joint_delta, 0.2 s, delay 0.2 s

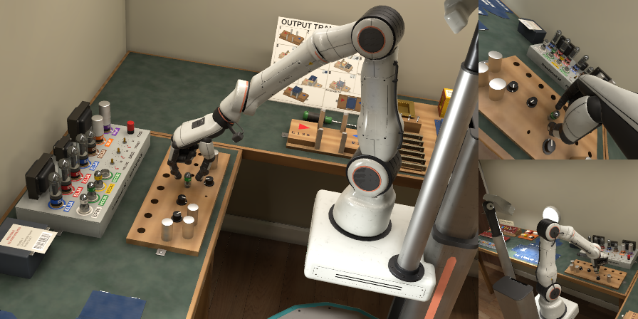R joints 16 5 133 62 21 -93, 553 -57 62, 3 1 -100, 98 19 3, 21, tips 21 37 176, 22 96 178, 9 62 105, -14 57 94, -31 55 85. Torso joints 516. Base. Camera 232 1339 1152, 10 -81 -58, -98 -19 9

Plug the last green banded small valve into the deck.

R497502499502498501501t500499500i500499500m500500500r500500500l500500500 B500500500
